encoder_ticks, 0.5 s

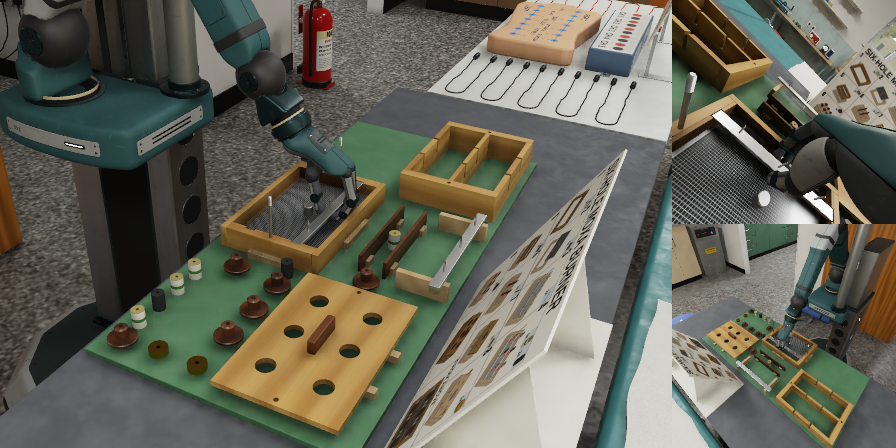R joints -91 27 121 -5 0, 38 523 49, 0 0 -100, -1 100 0, 17, tips 15 31 125, 24 63 125, 7 63 125. Torso joints 529. Base. Camera 960 985 664, -76 -37 -53, -46 89 3
1016,2357,3420,1994,2051,17,15,31,125,24,63,125,7,63,125,529,0,0,2048

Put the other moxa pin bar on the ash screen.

1016,2328,3417,2026,2052,22,15,27,124,24,65,125,7,68,125,529,0,0,2048
